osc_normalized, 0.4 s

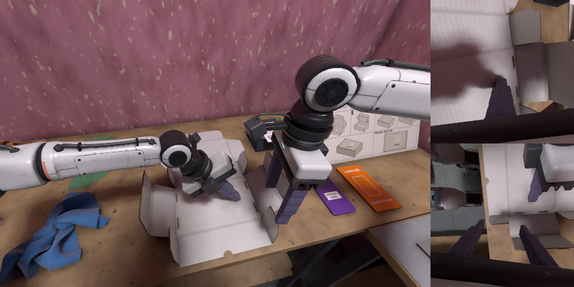R 360 -167 122, -4 4 -100, 99 -11 -4, 79. L 447 -99 16, 6 -55 -83, 9 -83 56, 0. Base. Head -6 40. Camera 153 -8 474, 76 -8 -65, -11 -99 0

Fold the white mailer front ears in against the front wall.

[-0.040, -0.002, -0.135, -0.044, -0.059, 0.311, -0.28, 0.000, 0.000, 0.000, 0.000, 0.000, 0.000, 1.00, 0.000, 0.000, 0.000, 0.000, 0.000]
